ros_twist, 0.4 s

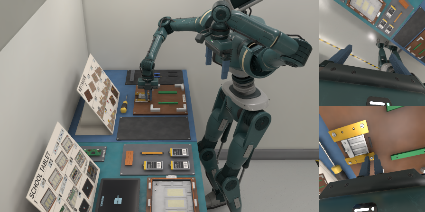R 401 -286 33, 0 0 -100, -93 37 0, 12. L 360 379 521, 0 0 -100, 0 -100 0, 110. Base. Camera 960 1428 1109, -29 -80 -53, -94 34 0

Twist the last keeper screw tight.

right_twist: {linear: {x: 0.000, y: 0.001, z: 0.003}, angular: {x: -0.01, y: 0.00, z: 2.02}}
right_gripper: {position: 0.012}
left_twist: {linear: {x: 0.000, y: 0.000, z: 0.000}, angular: {x: 0.00, y: 0.00, z: 0.00}}
left_gripper: {position: 0.110}
cmd_vel: {linear: {x: 0.000, y: 0.000}, angular: {z: 0.000}}
